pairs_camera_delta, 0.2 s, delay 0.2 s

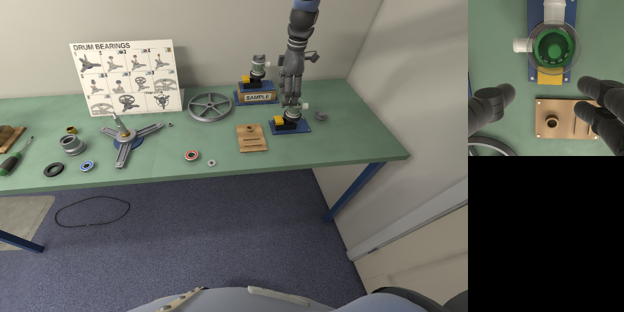R 197 -231 770, -1 64 77, 7 77 -63, 66, tips 0 -45 177, 15 43 178, -15 43 178. Base. Camera 604, 0 -64 -77

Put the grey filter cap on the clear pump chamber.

position x=+81 y=-38 z=-3 rotation rx=-0.2 ry=+2.0 rz=+2.1 grip=+1 thumb thumb_x=+0 thumb_y=+0 thumb_z=+0 index index_x=+0 index_y=+0 index_z=+1 middle middle_x=+0 middle_y=+1 middle_z=+0 | base forward=+0 left=+0 turn_left=+0.0
